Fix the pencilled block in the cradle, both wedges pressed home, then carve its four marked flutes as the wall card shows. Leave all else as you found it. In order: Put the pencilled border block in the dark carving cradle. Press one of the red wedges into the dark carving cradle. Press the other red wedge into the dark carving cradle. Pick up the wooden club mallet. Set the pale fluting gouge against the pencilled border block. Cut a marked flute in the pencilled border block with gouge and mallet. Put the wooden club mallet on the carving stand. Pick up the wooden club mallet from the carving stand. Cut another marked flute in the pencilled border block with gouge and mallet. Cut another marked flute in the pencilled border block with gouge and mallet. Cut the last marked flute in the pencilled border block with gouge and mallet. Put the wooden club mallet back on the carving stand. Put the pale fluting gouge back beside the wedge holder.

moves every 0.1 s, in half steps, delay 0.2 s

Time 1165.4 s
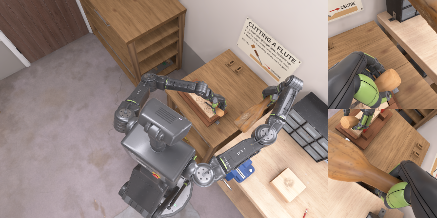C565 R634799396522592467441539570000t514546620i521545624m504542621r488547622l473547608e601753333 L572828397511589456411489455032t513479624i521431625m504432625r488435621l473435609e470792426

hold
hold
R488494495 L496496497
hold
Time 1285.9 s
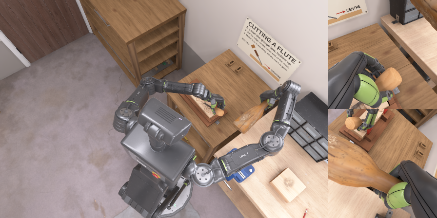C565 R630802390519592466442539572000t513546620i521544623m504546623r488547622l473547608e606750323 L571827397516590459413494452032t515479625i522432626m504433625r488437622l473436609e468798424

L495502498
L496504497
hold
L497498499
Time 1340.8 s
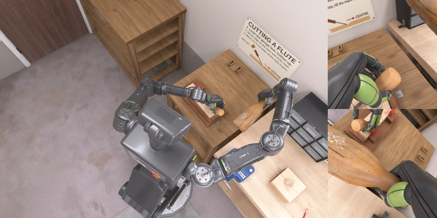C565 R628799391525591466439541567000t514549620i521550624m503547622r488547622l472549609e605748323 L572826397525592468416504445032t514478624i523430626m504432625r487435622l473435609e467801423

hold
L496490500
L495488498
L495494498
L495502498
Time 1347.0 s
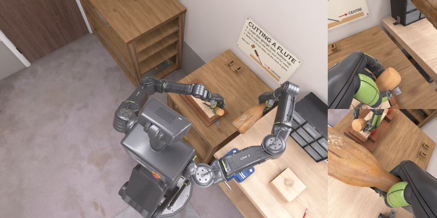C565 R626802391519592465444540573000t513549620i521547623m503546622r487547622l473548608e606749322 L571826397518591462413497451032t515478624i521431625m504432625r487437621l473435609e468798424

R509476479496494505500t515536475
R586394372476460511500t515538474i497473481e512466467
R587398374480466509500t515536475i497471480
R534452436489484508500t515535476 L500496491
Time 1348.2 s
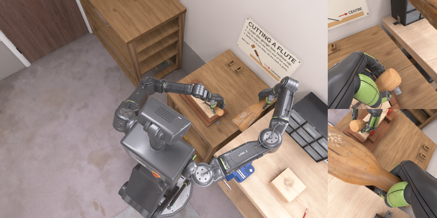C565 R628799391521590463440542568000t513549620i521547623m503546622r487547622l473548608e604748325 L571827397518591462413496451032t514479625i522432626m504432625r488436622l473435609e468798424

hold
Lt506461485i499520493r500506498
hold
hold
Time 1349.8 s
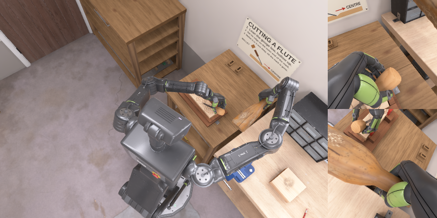C565 R628799391521590463440542568000t513549620i521547623m503546622r487547622l473548608e604748325 L572826398514589457414490451032t516479624i522431626m504432625r488436622l473435609e471797424

L496496500
L495496503
hold
hold
hold
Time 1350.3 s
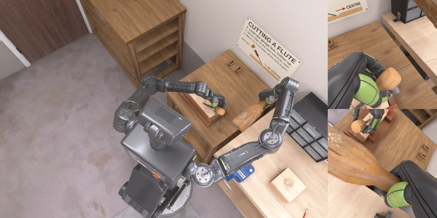C565 R628799391521590463440542568000t513549620i521547623m503546622r487547622l473548608e604748325 L572826398514589457414490451032t516479624i521431626m504432625r488437621l473435609e471797424

L498490501
L499486503
L499494503
L498504501
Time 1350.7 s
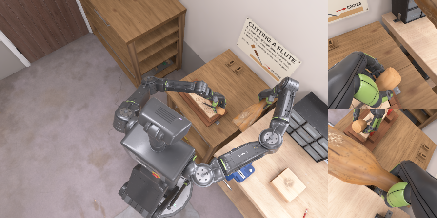C565 R628799391521590463440542568000t513549620i521547623m503546622r487547622l473548608e604748325 L573825399514589457414490450032t516479624i521431626m504432625r488437621l473435609e471797424

hold
hold
L496498500
hold
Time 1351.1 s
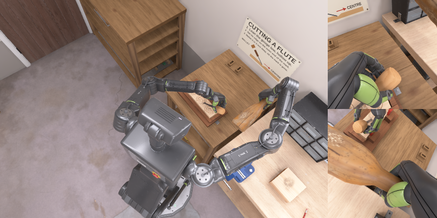C565 R628799391521590463440542568000t513549620i521547623m503546622r487547622l473548608e604748325 L573826399514589457414490450032t516479624i521431626m504432625r488437621l473435609e471797424

hold
hold
R471530561509508500500
R446566620521516498500 L496498497
R422582633524526498500e473542560
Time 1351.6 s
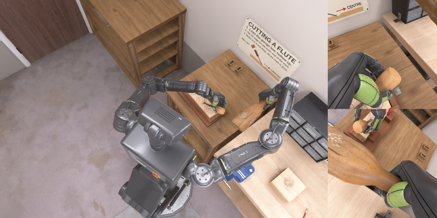C565 R628799391521590463440542568000t513549620i521547623m503546622r487547622l473548608e604748325 L573826399514589457414490450032t516479624i521431626m504432625r488437621l473435609e471797424

R428564598520528499500
R495492496499500503500i497471480 L500494496
R569416401480470509500t516538474i498474482
R596398375476464506500t509538473i497478487
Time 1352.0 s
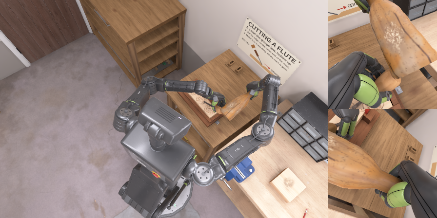C565 R617814414521594473452534581000t513548620i521544622m503546622r487547622l473550609e600755336 L572827401513590458414489450032t511480624i521432626m504433625r488436622l473435609e470797424

R552438420485478506500t509537474i497475485
R510476472t509536474
R492490498495500503500t509535475i497474484
hold
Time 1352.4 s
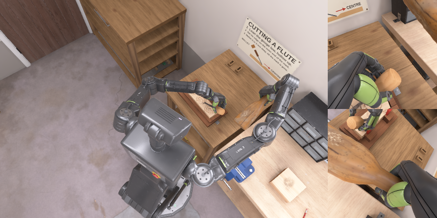C565 R632800396525591467436541565000t513550619i521548624m503547622r487547622l473548608e600750334 L573826398514590458414490451032t514480625i521432626m504433625r488437621l473435609e471797423

Lt506460485
L497496495
R494494489
hold
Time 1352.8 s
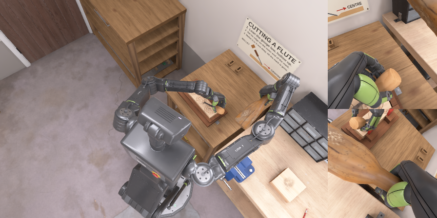C565 R631800397525591466435542564000t513550619i521547624m503547622r487547622l473548608e599750335 L573826400514589457414490450032t515480625i521432626m504433625r488437621l473435609e471797424

L496496497
L496496497
hold
hold
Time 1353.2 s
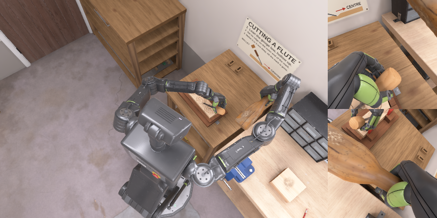C565 R632800396525591466436542564000t513550619i521547624m503547622r487547622l473548608e600750335 L573826399514589457414490450032t516479624i521431626m504433625r488437621l473435609e471797423

Rt509535476i497473483 Lt503461486r500504499
hold
R488494486497502504500 L494492497501502497500
R483492477496506505500e516490471 L488488495503504494500
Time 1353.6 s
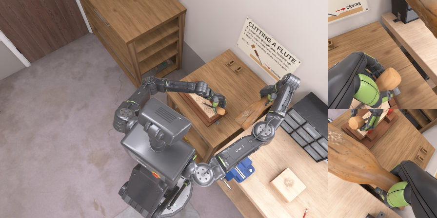C565 R632800396525591466436542564000t513550620i521547624m503547622r487547622l473548608e600750335 L573826398514589457414490450032t516479624i521431626m504433625r488437621l473435609e471797423

R483492473497506506500 L486488494505504493500
R485492476497506506500 L487492493505504493500
R488492486 L491500496
L495506498
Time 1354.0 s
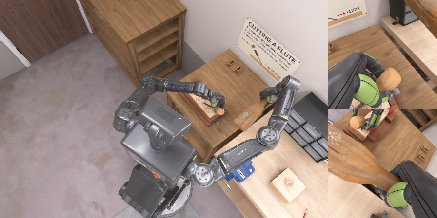C565 R630800393523591465437541566000t513550620i521547624m503547622r487547622l473548608e603749329 L572824398516590459412494452032t516479625i521431626m504433625r488437621l473435609e469797424

L496504500
hold
Lt502461486
R493494495
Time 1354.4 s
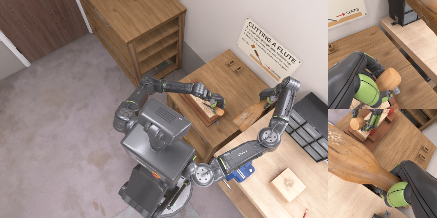C565 R630799392522591464438541567000t513550620i521547624m503547622r487547622l473548608e604748327 L571826397517590460412495453032t516479625i521431626m504433625r488437621l473435609e468798424

hold
L497498499
hold
R493494499
R492494502t509534476i497473482
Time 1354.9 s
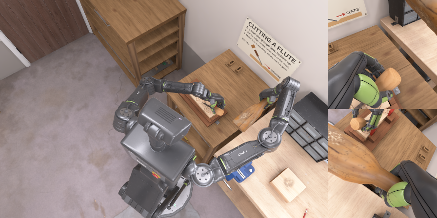C565 R630799392522591464438541567000t513550620i521547624m503547622r487547622l473548608e604748327 L571826397517590460412495453032t516479624i521431626m504433625r488437622l473435609e468798424

hold
hold
hold
L497490499
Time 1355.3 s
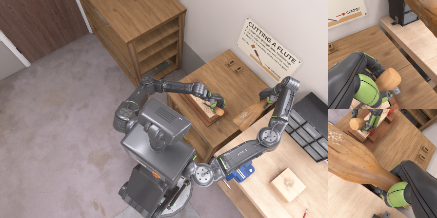C565 R629799392522591464438541567000t513550620i521547623m503547622r487547622l473548608e603749328 L571826397517590460412495453032t516479624i521431626m504433625r488437622l473435609e468798424

L499488498
L499494498
L497502499
L496504500
hold
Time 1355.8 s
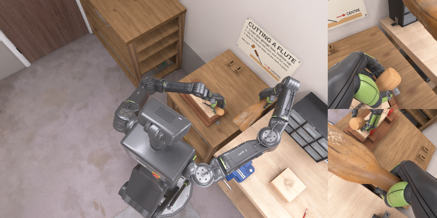C565 R629799392522591464438541567000t513550620i521547623m503547622r487547622l473548608e603748328 L572825397517590460412495453032t516479624i521431626m504433625r488437622l473435609e468798424

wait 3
Rt510533477i497473482
L496496502
L496496505
hold
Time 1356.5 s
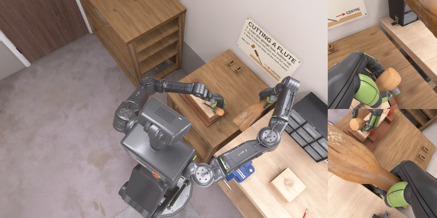C565 R629799392522591464438541567000t513550620i521546623m503547622r487547622l473548608e603748328 L571826397517590460412495453032t516479624i521431626m504433625r488437622l473435609e468798424

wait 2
L496496497
L495496498
L495496498
Lt501461486m500509497
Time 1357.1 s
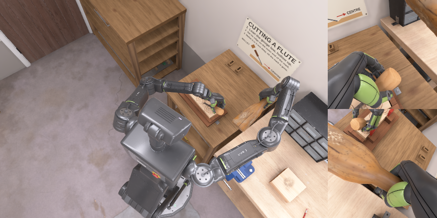C565 R629799392522591464438541567000t513550620i521546623m503547622r487547622l473548608e603748328 L571826398517590460412495453032t516479624i521431626m504433625r488437622l473435609e468798424

hold
hold
R460526540506518499500 L496498497
R427558585514534497500
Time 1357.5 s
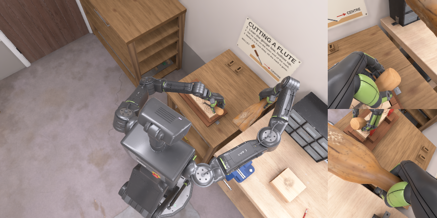C565 R629799392522591464438541567000t513550620i521546623m503547622r487547622l473548608e603748328 L571826398517590460412495453032t514479624i521431626m504433625r487436622l473435609e468798424

R413574608519540497500t510533478i497472482e488528532
R431558587517532498500e487520530 L496498502
R508476477495494503500i497472481e502492495 Lt505461486r501506498
R579396376474462512500t510536477i497475483e510466472 Lt510460486i500518493
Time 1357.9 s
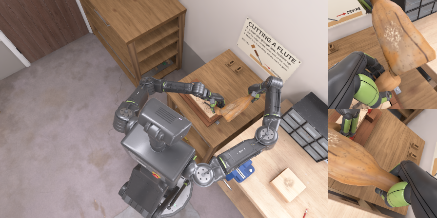C565 R617812409519593470455536582000t513549620i521545623m503547622r487547622l473548608e602752331 L571826399516590460412495453032t511480624i521432626m504433625r487435622l473435609e468798424

R582398378478466510500t510534477i497473481
R531452440490484510500t510533478
L497498499
hold
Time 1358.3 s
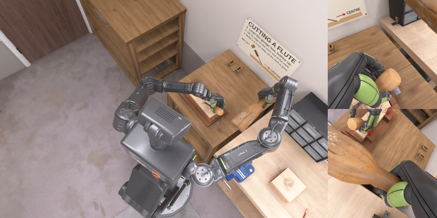C565 R629799392523590464439542567000t513550620i521546623m503547622r487547622l473548608e604748327 L571826397517590460412496453032t514479625i522432625m504433625r488436622l473435609e468798424

hold
R494494497496500502500
hold
hold
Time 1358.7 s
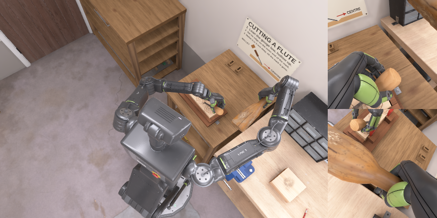C565 R628799393522590463439543567000t513550620i521546623m503547622r487547622l473548608e603748328 L571826398517590459412495453032t515479625i522431625m504433625r488436622l473435609e468798424

R496492493 L498496496
R496492493 L498496496
R494492494
hold
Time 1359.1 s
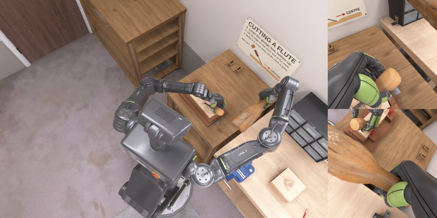C565 R629799391523590463439543567000t513550620i521546623m503547622r487547622l473548608e603748327 L571826397517590460412495453032t515479625i522431625m504433625r488436622l473435609e468798424

hold
L495490498
L493486499t506461485i499521493r500506498
L494492501
L496504500
